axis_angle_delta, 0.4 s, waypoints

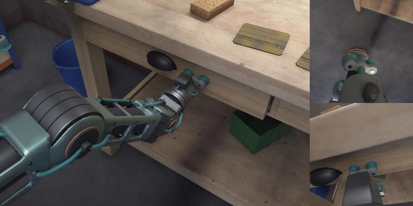R 855 -291 37, 100 0 -1, 0 -100 0, 40. L 528 42 207, 0 0 -100, 0 -100 0, 40. Camera 254 -603 639, 54 42 -73, 58 -81 -3

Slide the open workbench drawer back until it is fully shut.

right position: 3.0 0.0 -0.4; rotation: -0.42 0.69 0.59 0.2
left position: 0.3 0.0 -0.2; rotation: 0.06 1.00 0.02 0.2
